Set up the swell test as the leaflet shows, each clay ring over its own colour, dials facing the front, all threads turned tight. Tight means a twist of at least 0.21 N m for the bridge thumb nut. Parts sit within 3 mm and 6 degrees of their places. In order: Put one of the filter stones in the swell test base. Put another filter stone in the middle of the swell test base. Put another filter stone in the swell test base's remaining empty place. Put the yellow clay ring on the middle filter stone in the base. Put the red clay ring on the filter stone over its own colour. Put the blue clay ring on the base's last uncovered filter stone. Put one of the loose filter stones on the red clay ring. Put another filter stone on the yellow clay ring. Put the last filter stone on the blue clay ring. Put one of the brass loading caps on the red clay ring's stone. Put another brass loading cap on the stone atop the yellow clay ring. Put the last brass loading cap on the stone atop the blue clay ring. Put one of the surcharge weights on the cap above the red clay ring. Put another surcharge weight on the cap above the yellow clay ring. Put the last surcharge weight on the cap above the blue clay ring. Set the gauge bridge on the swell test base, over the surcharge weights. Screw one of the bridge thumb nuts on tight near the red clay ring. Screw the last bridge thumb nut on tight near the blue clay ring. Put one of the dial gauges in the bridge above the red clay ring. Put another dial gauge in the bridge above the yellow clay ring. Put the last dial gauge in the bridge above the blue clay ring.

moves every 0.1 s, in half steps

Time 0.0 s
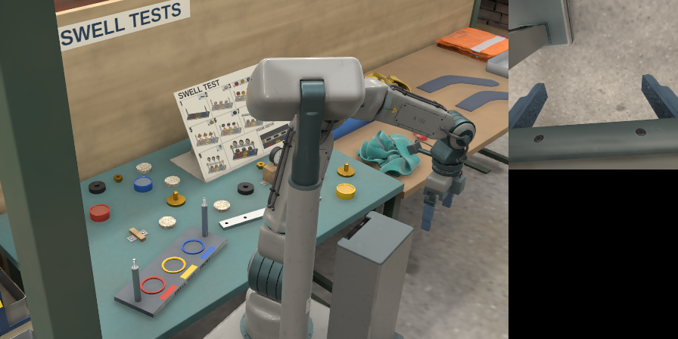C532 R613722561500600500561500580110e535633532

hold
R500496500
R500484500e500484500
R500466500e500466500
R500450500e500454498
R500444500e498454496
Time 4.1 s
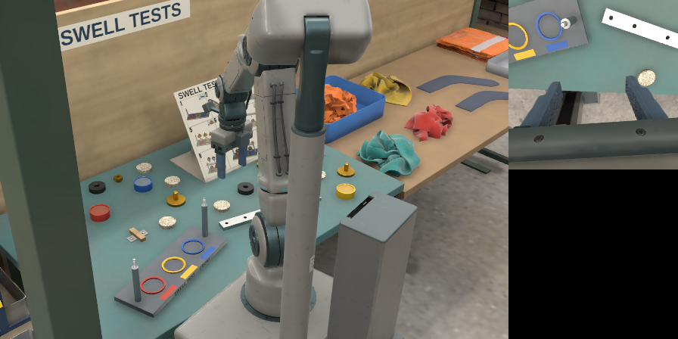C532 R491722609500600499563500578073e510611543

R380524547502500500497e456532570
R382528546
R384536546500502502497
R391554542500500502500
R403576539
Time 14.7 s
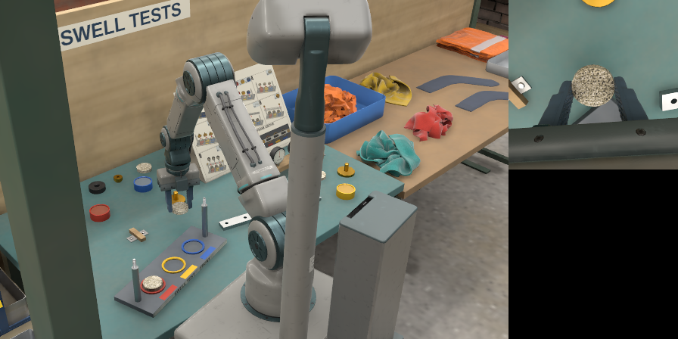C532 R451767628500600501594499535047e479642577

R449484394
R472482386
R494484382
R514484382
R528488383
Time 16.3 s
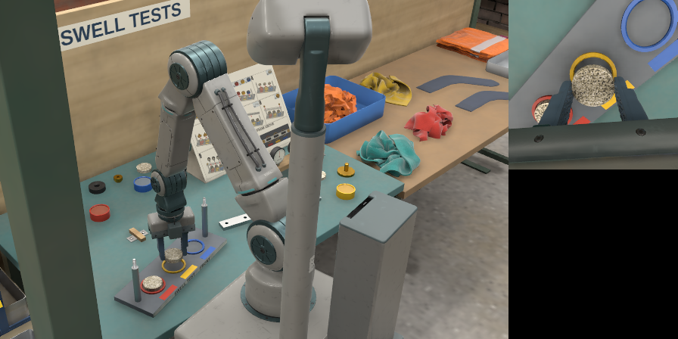C532 R454768578500600500594500535047e474627553

R500526500
R498532500
R500528500
R500520500
R500512500500500500512
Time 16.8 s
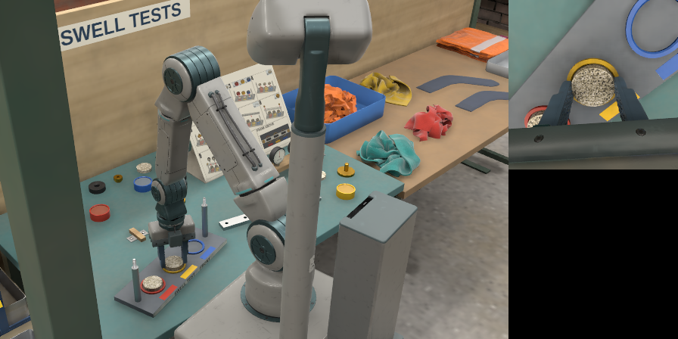C532 R454775578500600500594500535047e471632557

hold
R500502500
hold
hold
hold
R504472502
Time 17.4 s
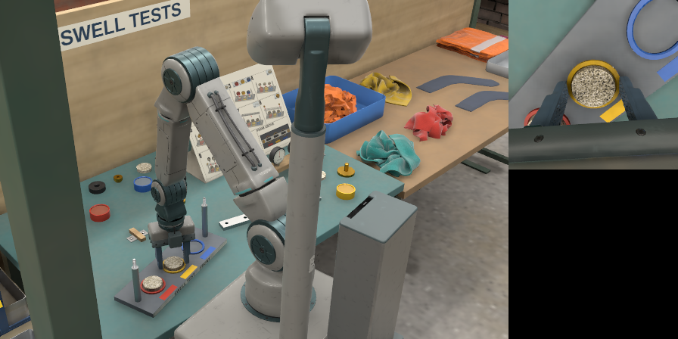C532 R454775578500600500594500535059e470632558

R515446507
R544434522500502500500
R576444540500506500500
R599462554500506500500
R607480557500506500503
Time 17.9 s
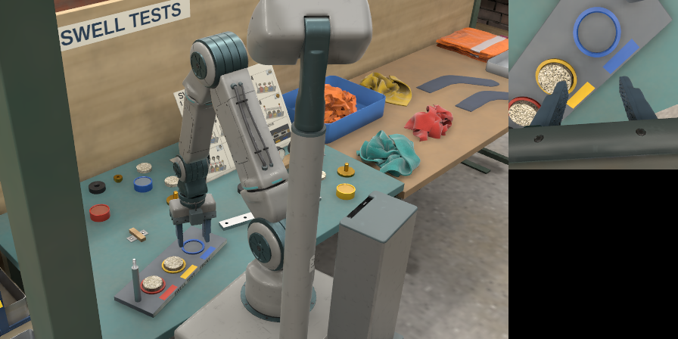C532 R470762586500600500595500532059e485623555

R611496557500506500500
R610502559500508500500
R610506559500508500500
R610506559500508498500
R612506559500506498500
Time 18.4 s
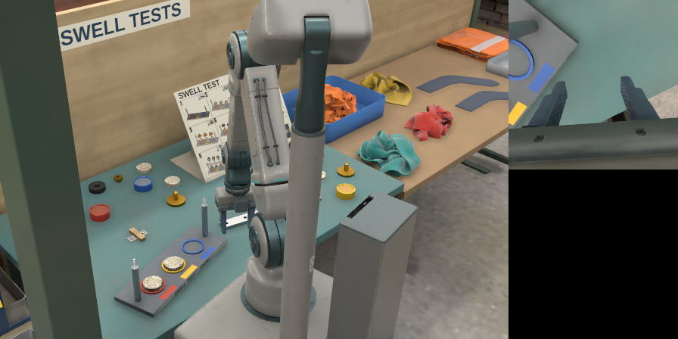C532 R498762601500600500597500526062e502623565

R612506559500506500503
R610508559500506500500
R610512559500508500500
R607520557500508498500
R601526553502508498500
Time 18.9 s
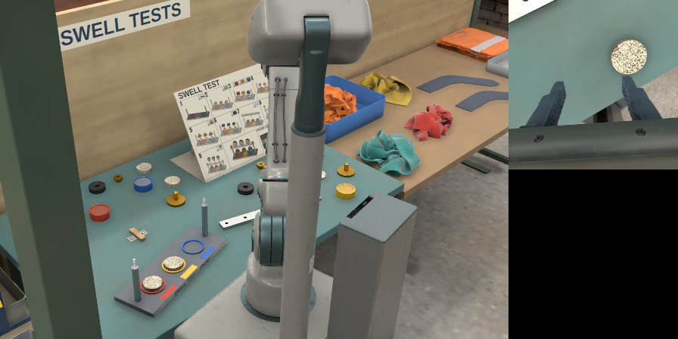C532 R525766615500600500598500520065e519628574

R578536541
R550540526
R523528512500502500500
hold
R500500500
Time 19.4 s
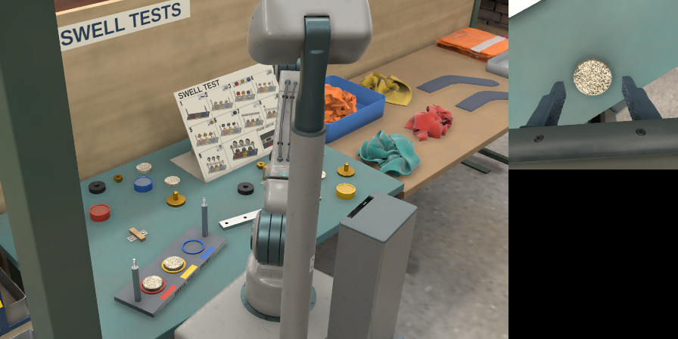C532 R535772620500600500598500518065e527635581

hold
hold
R500514500
R498528500
R498534500
R500530500
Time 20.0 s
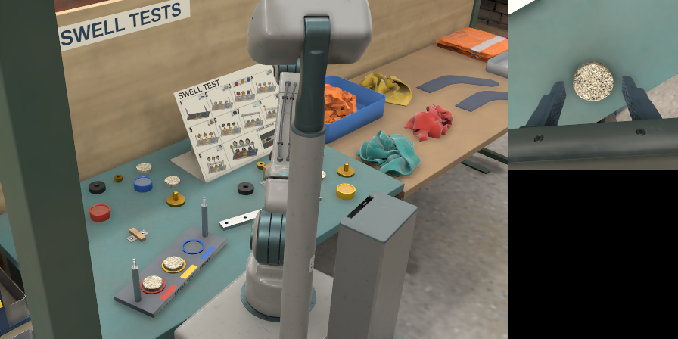C532 R534777620500600500598500518065e527637584

R500518500
hold
hold
R500498500500500500473
hold
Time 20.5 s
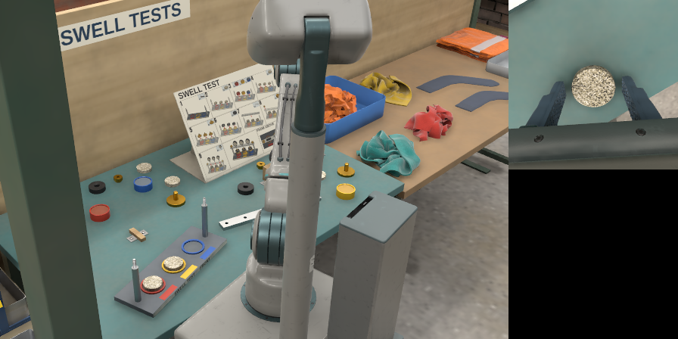C532 R534779620500600500598500518057e527639586

R500500500
hold
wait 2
R496474496
R489448489
R465430469
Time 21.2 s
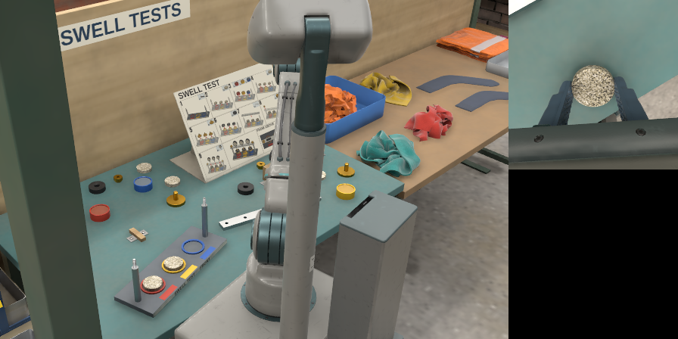C532 R534774619500600500598500518047e526635582

R441434449
R418452433
R407474426
R399488428
R394490439
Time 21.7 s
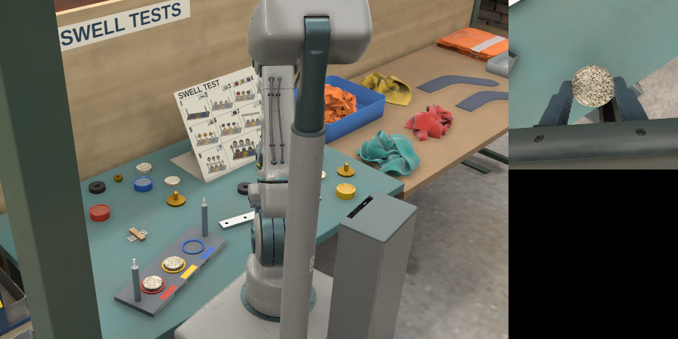C532 R514764604501600500598499518047e513624569

R385492452
R381492466
R378492483
R377492495
R378500503
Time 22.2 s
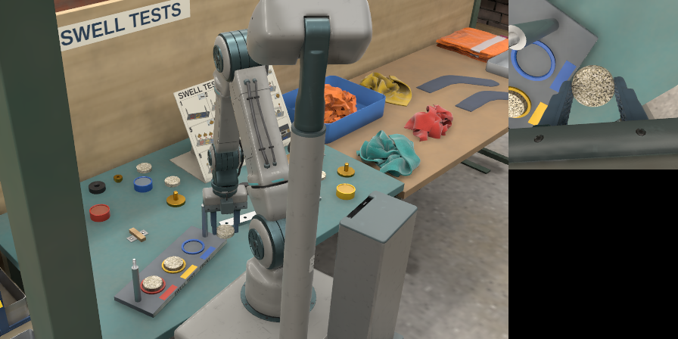C532 R484761596501600500598499518047e494623561

R386512506
R414528505
R446538505
R478530502
hold
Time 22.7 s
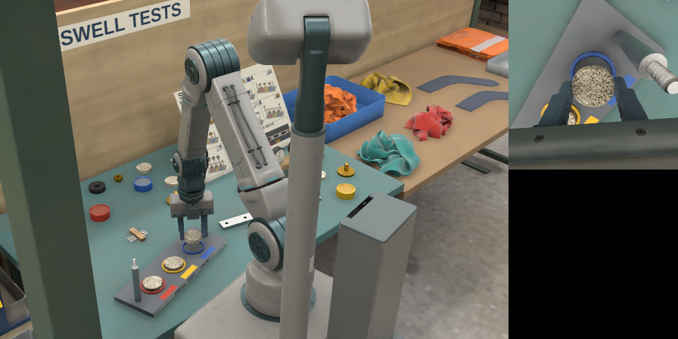C532 R465768597500600500598500518047e481629564

hold
hold
hold
R500514502
R500526500
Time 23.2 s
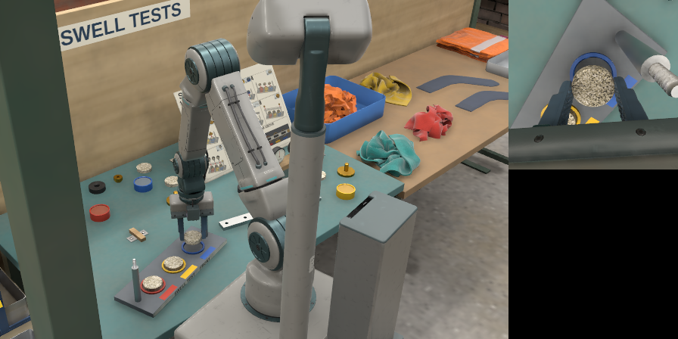C532 R465769597500600500598500518047e481630564

R500532500
R500526500
R500518500
R500512500502500500512
R500506500
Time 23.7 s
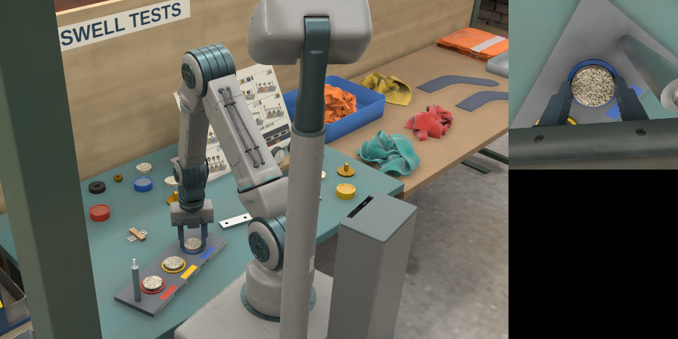C532 R465774598500600500598500518048e479634568

R500502500500500500500
hold
R500500500
hold
hold
hold
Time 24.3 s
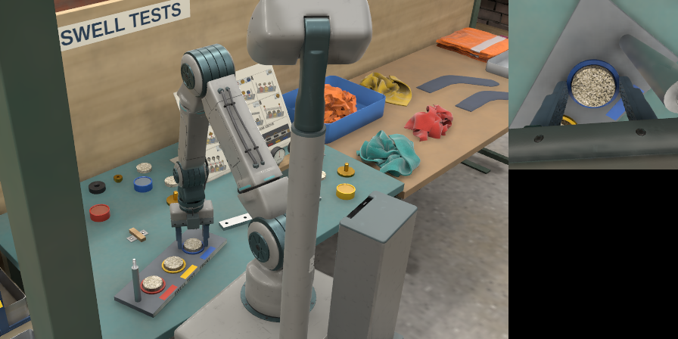C532 R465775598500600500598500518059e479634568

R502470500
R502436502
R506400503
R513386507
R526380518
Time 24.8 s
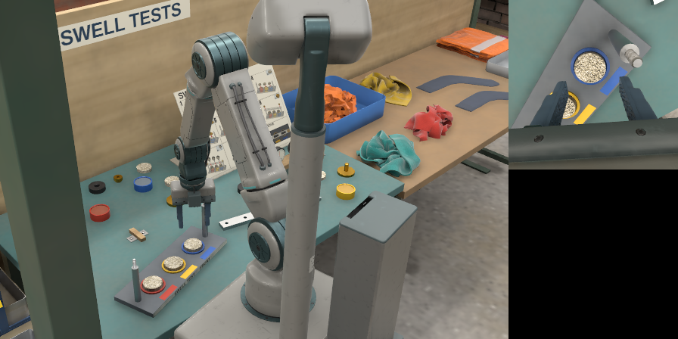C532 R467755599500600501598500518059e486623557

R540384527500500500503
R562404541
R581428553
R596466564
R602494569
